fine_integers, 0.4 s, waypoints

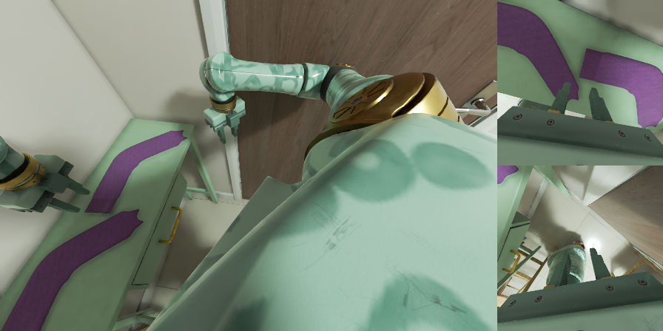R 396 -336 912, 0 0 -100, -22 -98 0, 36. L 555 62 929, -1 -1 -100, 56 -83 0, 36. Base. Camera 111 -57 1348, 32 -44 -84, -81 -59 0
39585,-33623,91193,-31206,3415,76,3648,55485,6191,92931,30030,9125,-124,3600,0,0,0

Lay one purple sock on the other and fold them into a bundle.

52641,-27390,91960,-31046,5121,54,3648,55542,6192,92881,30024,9118,-110,3600,-7,3,-5
